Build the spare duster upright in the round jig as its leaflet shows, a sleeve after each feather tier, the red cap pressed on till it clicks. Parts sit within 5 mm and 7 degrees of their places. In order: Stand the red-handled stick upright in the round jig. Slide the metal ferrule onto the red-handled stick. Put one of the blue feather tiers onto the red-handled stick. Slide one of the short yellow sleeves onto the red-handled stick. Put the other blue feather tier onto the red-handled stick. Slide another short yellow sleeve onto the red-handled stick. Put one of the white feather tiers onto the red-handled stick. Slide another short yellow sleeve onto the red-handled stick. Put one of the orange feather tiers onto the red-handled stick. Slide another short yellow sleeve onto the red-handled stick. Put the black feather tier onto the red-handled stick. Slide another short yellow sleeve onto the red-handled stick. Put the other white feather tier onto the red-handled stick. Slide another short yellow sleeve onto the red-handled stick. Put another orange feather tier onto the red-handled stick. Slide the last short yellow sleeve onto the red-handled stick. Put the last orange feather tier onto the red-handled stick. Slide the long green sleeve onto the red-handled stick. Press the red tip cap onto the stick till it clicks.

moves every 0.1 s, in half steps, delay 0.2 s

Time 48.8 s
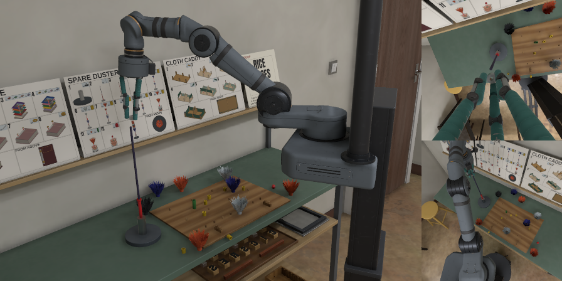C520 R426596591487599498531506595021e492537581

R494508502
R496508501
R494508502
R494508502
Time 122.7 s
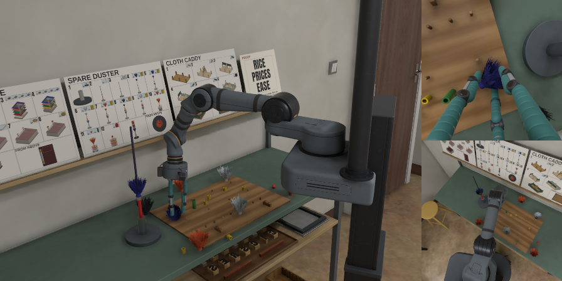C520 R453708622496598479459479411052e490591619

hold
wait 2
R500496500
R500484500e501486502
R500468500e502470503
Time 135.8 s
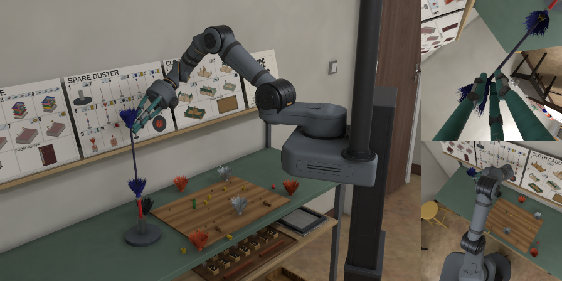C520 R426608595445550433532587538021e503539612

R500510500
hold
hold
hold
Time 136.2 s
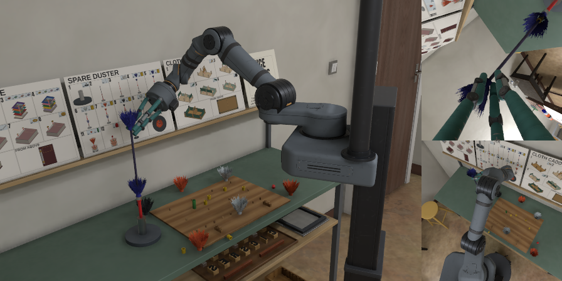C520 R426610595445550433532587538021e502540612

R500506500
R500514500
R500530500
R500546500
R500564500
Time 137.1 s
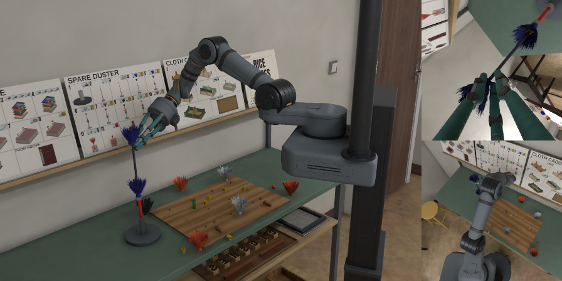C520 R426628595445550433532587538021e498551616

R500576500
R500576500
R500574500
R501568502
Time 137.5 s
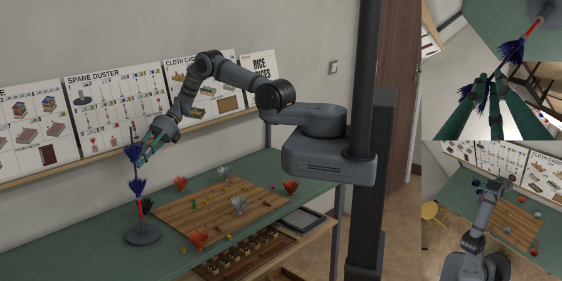C520 R425645595445550433532587538021e494564619

R501554502
R501536502
R500522500502500499518
R499512498
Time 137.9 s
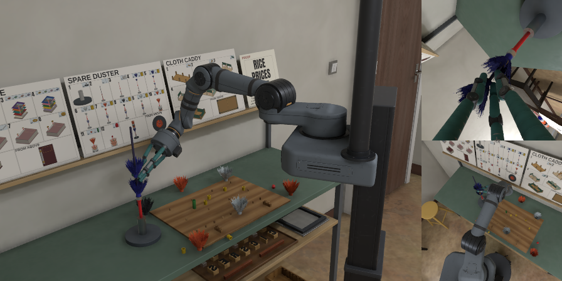C520 R426657595445550433532587538021e493573621

hold
hold
hold
hold
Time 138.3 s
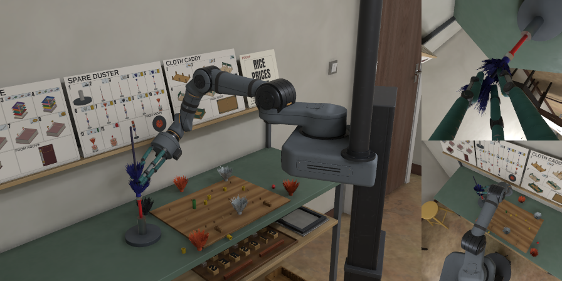C520 R426659595445550433532586539039e492575621

R500500500
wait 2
R505494506
R512488516
R524480530
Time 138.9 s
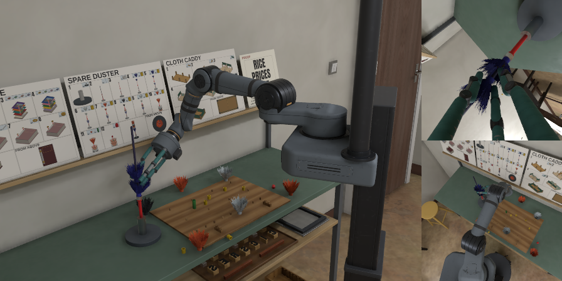C520 R426658595445550433532586539039e493574621

R534474540
R542472551
R550478554502500499500
R562496553512500499500
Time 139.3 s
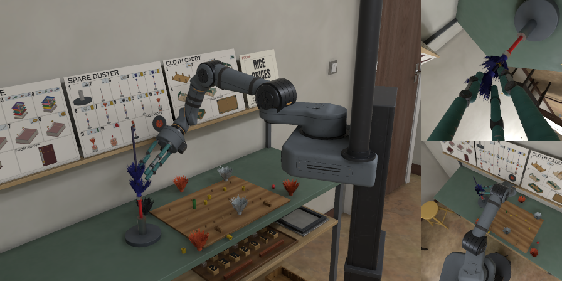C520 R433653603445551434532586539039e498569627

R576514547520498497493
R585530537532498492500
R590544531543496489500
R589552532547494486500
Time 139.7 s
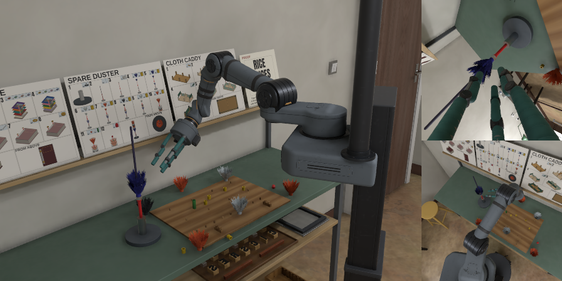C520 R448655614446561442535579551034e506560631

R586558542546494481500
R579562552544492478500
R573564560541490478500
R566566568538490477500
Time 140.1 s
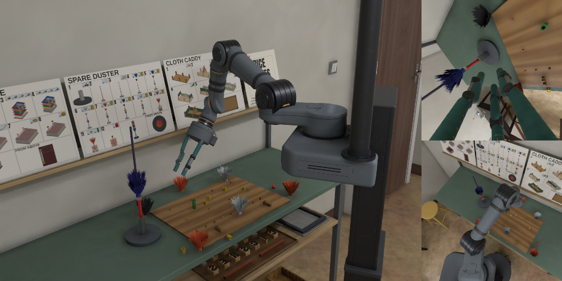C520 R467667623456582465540553575032e512553629

R561566571537488476500
R553566570534488476500
R547566570530490476500
R537560557525492480500
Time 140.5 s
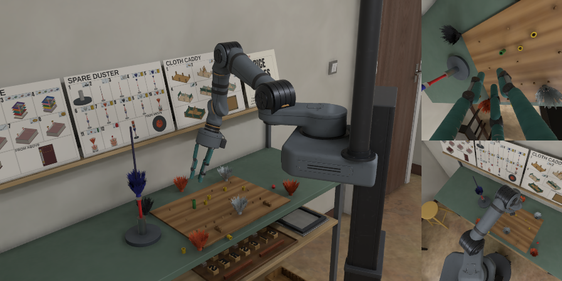C520 R480681638472595485539526588032e511556630

R526552546520492484500
R514538527513496490500
R506524513506498495500
hold
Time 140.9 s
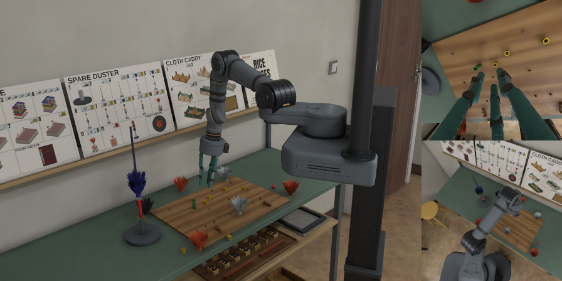C520 R486692648483599496536510593032e509564633

hold
R500500500
hold
R500504500
R497514500
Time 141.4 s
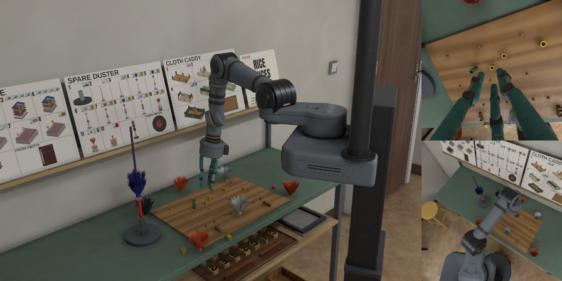C520 R487693648484599498536508593032e508565633

R494528499
R492552499
R490568497
R490568497
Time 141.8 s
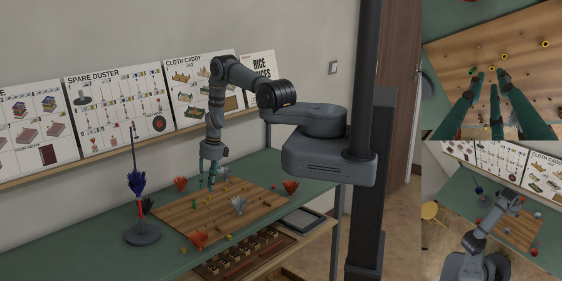C520 R486698648484599497536508593032e507571634

R492554499
R494536502
R496520501
hold
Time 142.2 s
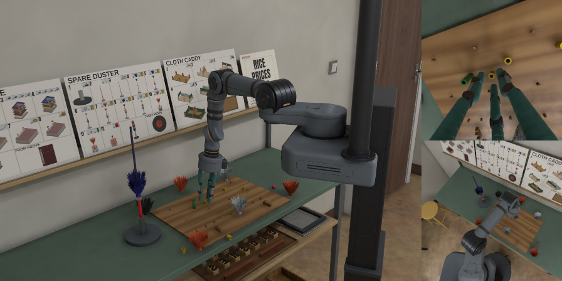C520 R484711647485599497536508593032e506583634

R498502501
hold
R500500500502500499481
hold
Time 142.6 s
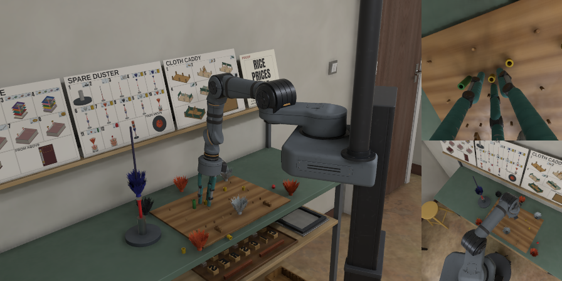C520 R484713648484599498536508593032e506584633

R499500498500500500500
R500500500
hold
hold
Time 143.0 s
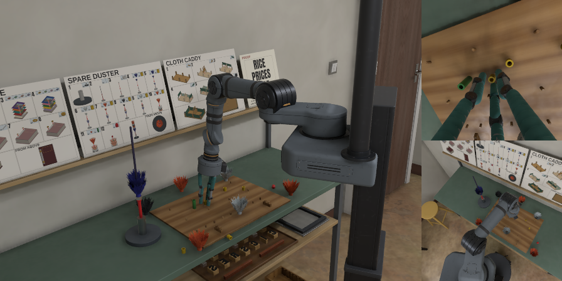C520 R484713648485599498536508593017e505584633

hold
R500500500500500500497
hold
hold
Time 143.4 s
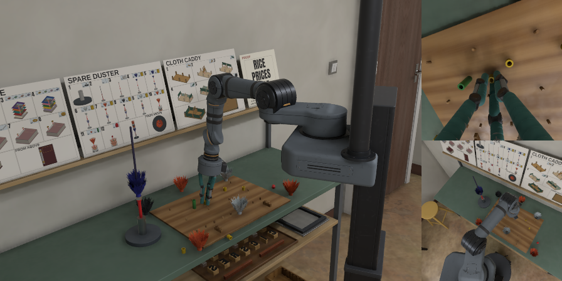C520 R484713648484599498536508593015e506584633

hold
hold
R500492500
R503482500
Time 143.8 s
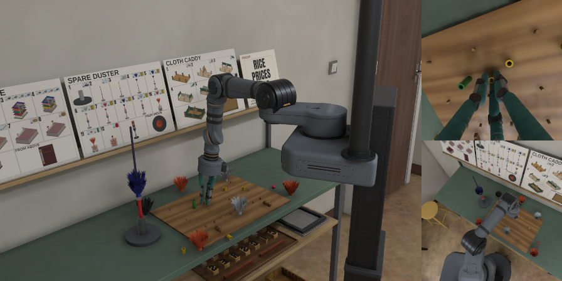C520 R484713648484599498536508593014e506584633

R506458501
R507436499
R505416496
R500408490
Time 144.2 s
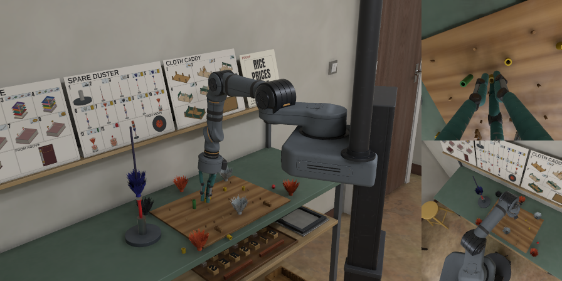C520 R484706648484599498536507593014e506576633

R490404480
R478406472
R465408462499498498500
R458412457
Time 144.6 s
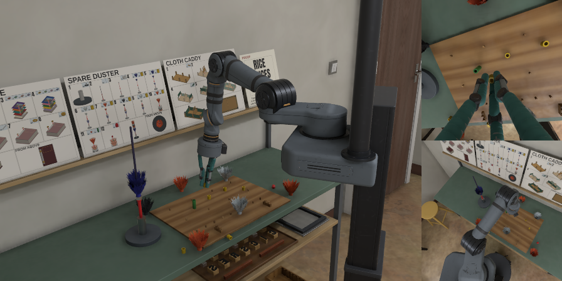C520 R483686645484599499536507593014e506556629

R455414456499498498500
R455414456
R455412456499498498500
R453410456
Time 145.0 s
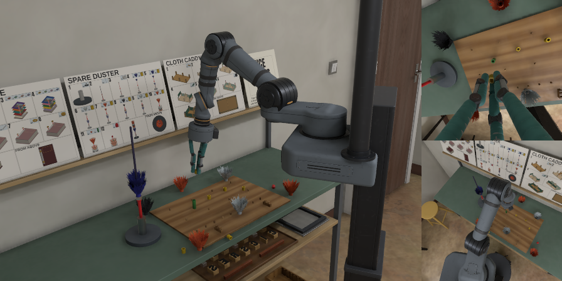C520 R474667637484599499535507593014e505540617

R453412456499498498500
R454412457
R452412459
R452410459499498498500
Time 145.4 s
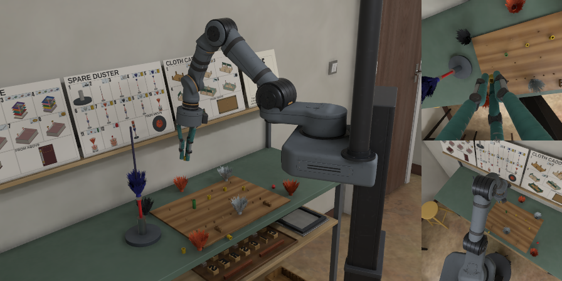C520 R464648627485599499534507594014e507529604

R454412457
R453412456500498497500
R451410457
R451412457
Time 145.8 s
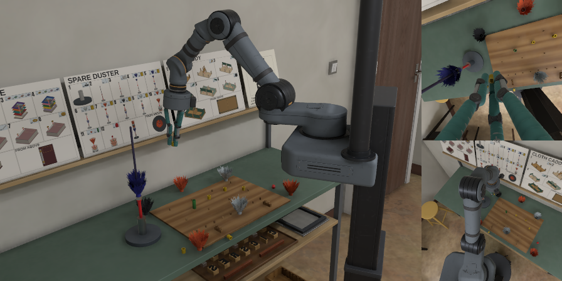C520 R455628618486599498533507594014e508524593

R451412457
R453416456500498500500
R453424456
R449436454
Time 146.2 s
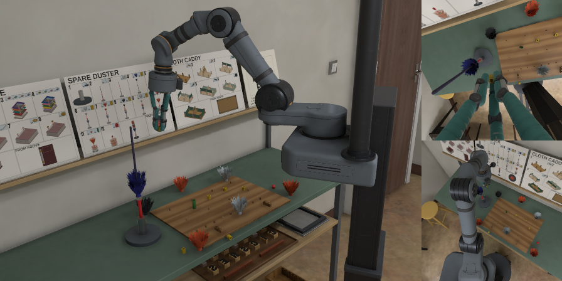C520 R444609609486599499533506594014e507523586

R446454451
R446468451
R451484457
R460496465
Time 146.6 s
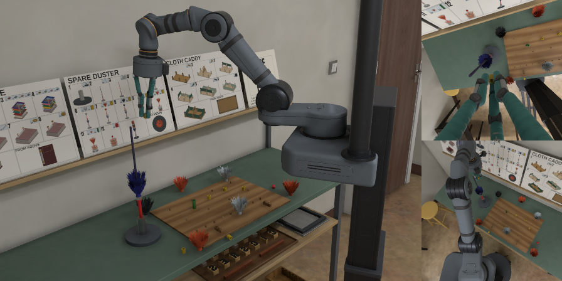C520 R434597599486599498532506594014e499528582

R473500475
R483500485
R492500493
hold
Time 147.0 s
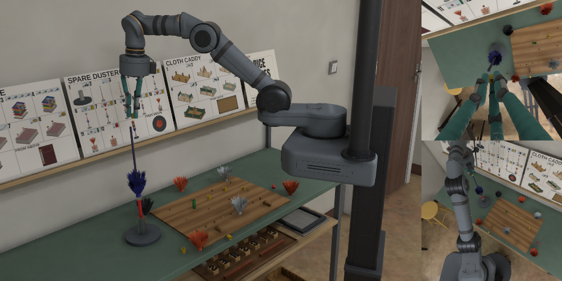C520 R427595592487599498532506594014e492534580

hold
hold
R498502501
R496506501502500499500
R496510501
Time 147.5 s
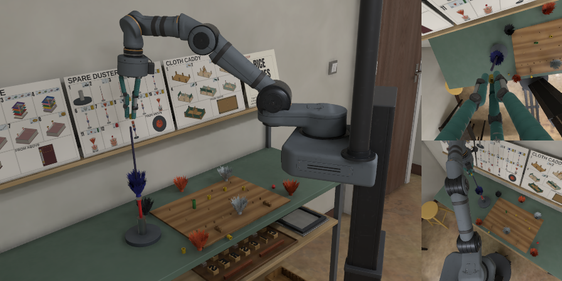C520 R426596592486599498532506595014e492534580

R496512501
R496510501502500499500
R496510501
R496510501
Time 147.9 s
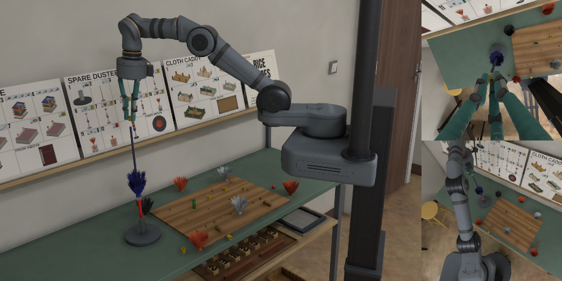C520 R425598592487599499532505595014e491536580

R497510502503500500500
R497510502
R497510500
R500512500
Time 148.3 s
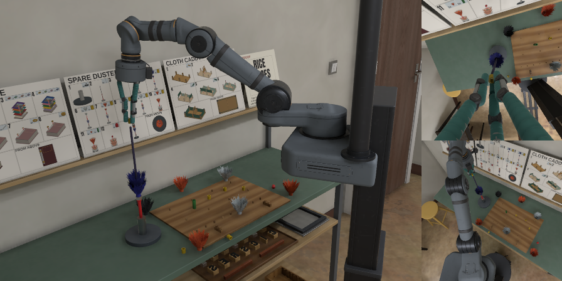C520 R424600592487599501532503595014e490537579

R500510500
R500508500
R500506500
R500504500
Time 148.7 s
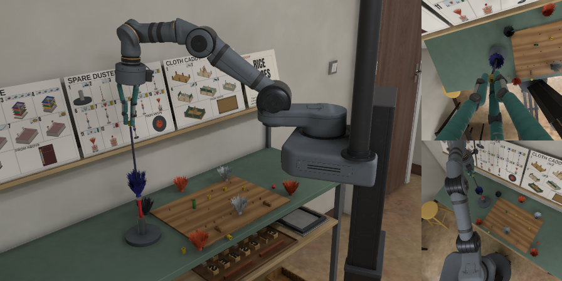C520 R424602592487599501532503595014e490536579

R500504500
R500504500
R500504500
R500506500
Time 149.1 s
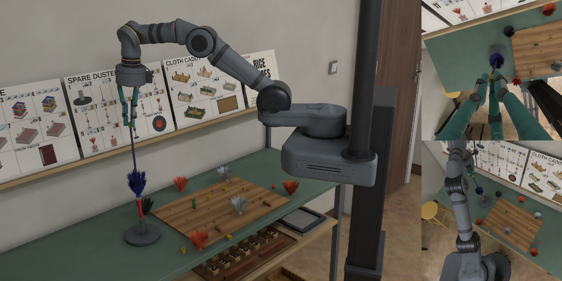C520 R424603592487599501532503595014e490536579

R500508500
R500510500
R500510500
R500508500
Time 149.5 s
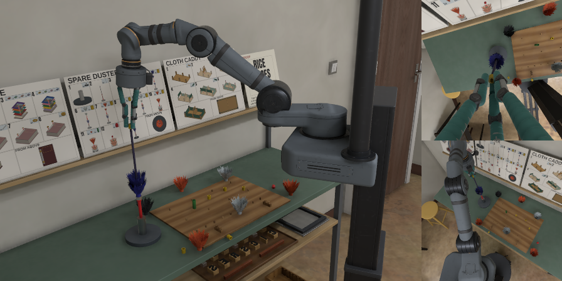C520 R424605592487599501532503595014e491536579

hold
hold
hold
R500506500499500498500
R500516500498500494500
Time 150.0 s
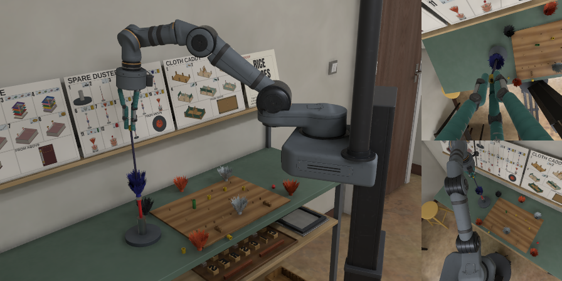C520 R424606592487599501532503595014e491536579

R498530501493500495500
R498540501486502496500
R500548503477506500500
R500552503469508506500
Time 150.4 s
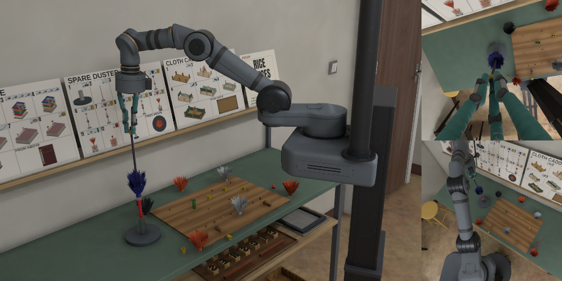C520 R424612592491600496533507594014e488540581

R502554503466508509500
R502554503465510510500
R498560501467510510500
R497562502471510508500
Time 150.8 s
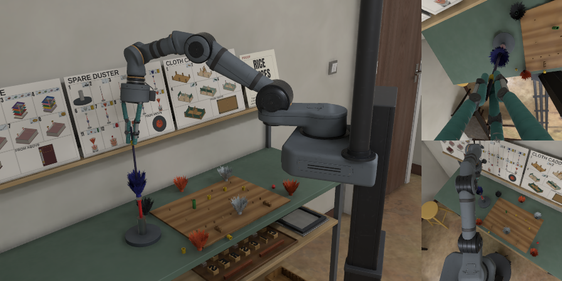C520 R424623593485595473537530588015e489543591

R500570500478506505500
R500576500488504501500
R499578498498502501500
R500580497503500500500
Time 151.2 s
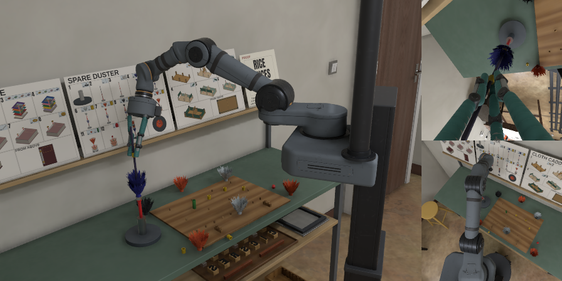C520 R424636593480589460540545580017e488549599

R499572498504500499500
R499558498504500499500
R500542500
R500526500502500499515
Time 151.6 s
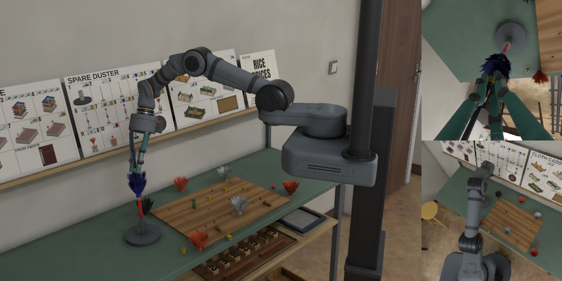C520 R424651593481590462541543581016e485556599

R500514500
hold
hold
R500498500
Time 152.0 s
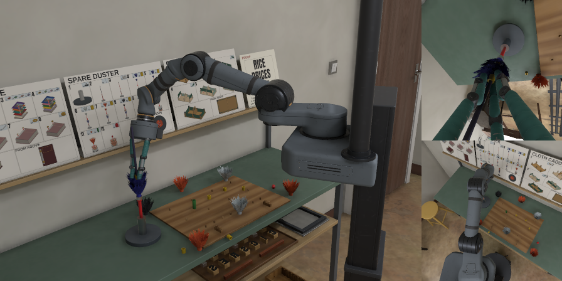C520 R424654593482591462541542581028e484558598

hold
hold
hold
R501492504
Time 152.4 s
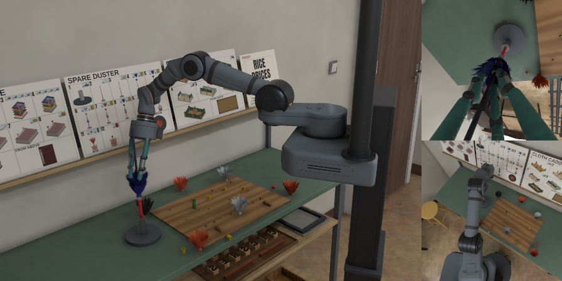C520 R424654593482591462541542581031e484558598

R505480509
R509460518
R514448527
R521448540500500500500
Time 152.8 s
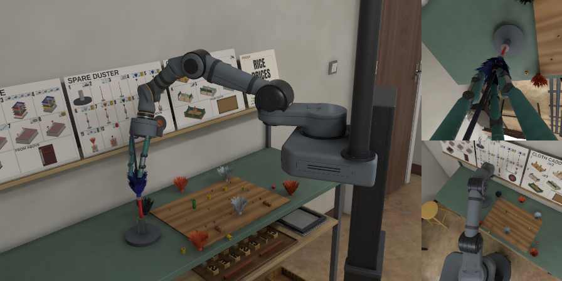C520 R425650595481591463541542581031e485555599

R528458549500498500500
R545478557504492499500
R560500554509482498540
R577522543516472498540
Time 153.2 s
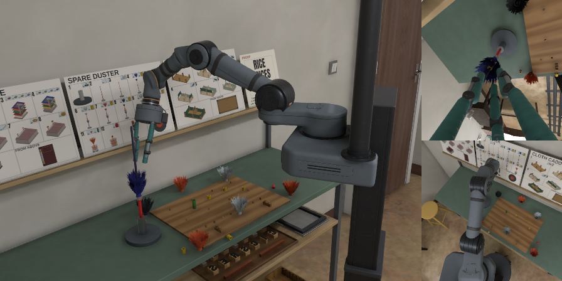C520 R431641605482591464539541583031e491549604

R588534530522464498540
R594540523523458497540
R596540521525456496540
R594542523526456497540
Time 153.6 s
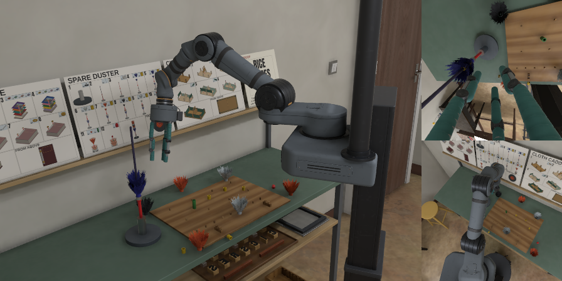C520 R450647613490596473517528595056e496542606

R596542521528456496534
R596542521526456495500
R594542520525454496500
R593542521519454498500
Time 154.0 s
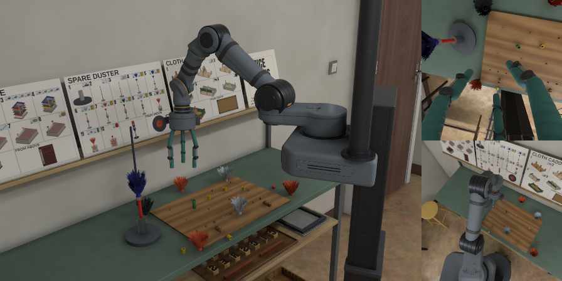C520 R470656618498600491485509598092e500536604

R593542521512456499500
R596542521506456498500
R590538518502458499500
R571532513500466500500
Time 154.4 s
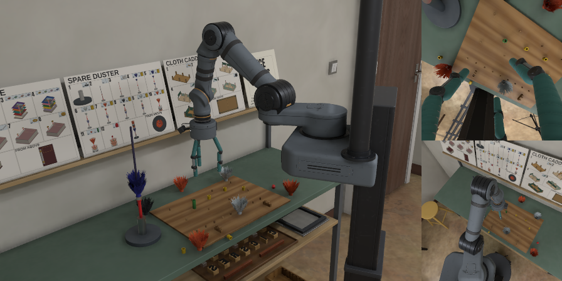C520 R491666622499600500453499588099e505536609

R550522512500476500500
R539518507499482498500
R539518507498482501500
R536518507498484501500
